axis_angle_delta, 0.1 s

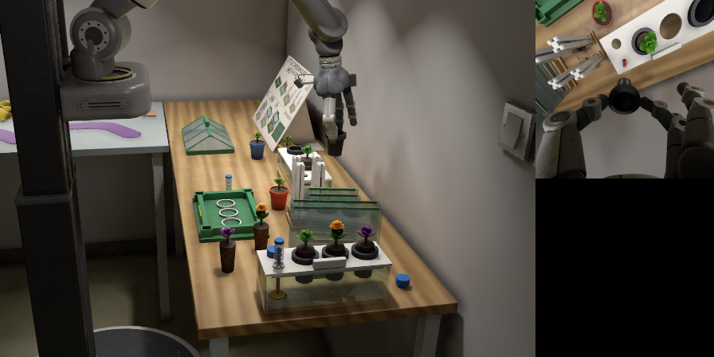R 658 16 231, 13 -6 -99, 50 87 2, 51, tips 0 -39 176, 30 94 176, 0 36 178, -30 97 176. Base. Camera 132 -1495 734, 20 90 -38, 98 -21 2

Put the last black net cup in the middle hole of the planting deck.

position: -1.6 4.4 2.1; rotation: 0.00 0.00 -1.00 7.5; gripper: 3.7; thumb: 0.0 0.9 -0.2; index: 0.0 0.0 0.0; middle: 0.0 -1.3 -0.3; ring: 0.0 -0.2 0.1
base: 0.0 0.0 0.0
